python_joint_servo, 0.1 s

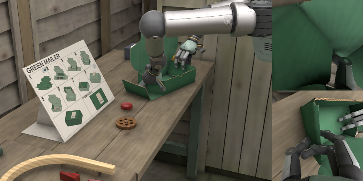R joints 82 44 -100 91 -48 14 55, 572 -114 60, 7 55 -83, 7 83 55, 0, tips 0 -29 148, 23 6 144, 0 -24 94, -23 6 144. L joints 87 42 -122 102 -21 -21 32, 608 123 11, 50 -34 -80, 35 92 -18, 0, tips 0 12 129, 23 -84 142, 0 -4 130, -23 -77 145. Torso joints 725. Base. Camera -392 1446 702, 58 -72 -39, -78 -63 1
right.servo_j([1.440, 0.763, -1.748, 1.597, -0.831, 0.237, 0.955])
right.gripper.move(0.000)
right.move_thumb(0.000, -0.029, 0.148)
right.move_index(0.023, 0.006, 0.144)
right.move_middle(0.000, -0.024, 0.094)
right.move_ring(-0.023, 0.006, 0.144)
left.servo_j([1.525, 0.726, -2.124, 1.778, -0.371, -0.366, 0.553])
left.gripper.move(0.000)
left.move_thumb(0.000, 0.012, 0.129)
left.move_index(0.023, -0.084, 0.142)
left.move_middle(0.000, -0.004, 0.130)
left.move_ring(-0.023, -0.077, 0.145)
torso.move(0.725)
base.move(0.000, 0.000, 0.000)

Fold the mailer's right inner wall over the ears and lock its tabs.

right.servo_j([1.412, 0.736, -1.756, 1.564, -0.808, 0.245, 0.944])
right.move_thumb(0.000, -0.024, 0.148)
right.move_index(0.023, -0.002, 0.139)
right.move_middle(0.000, -0.022, 0.102)
right.move_ring(-0.023, -0.003, 0.139)
left.servo_j([1.489, 0.732, -2.145, 1.775, -0.286, -0.402, 0.483])
left.move_thumb(0.000, 0.006, 0.125)
left.move_index(0.023, -0.078, 0.145)
left.move_middle(0.000, 0.006, 0.124)
torso.move(0.723)
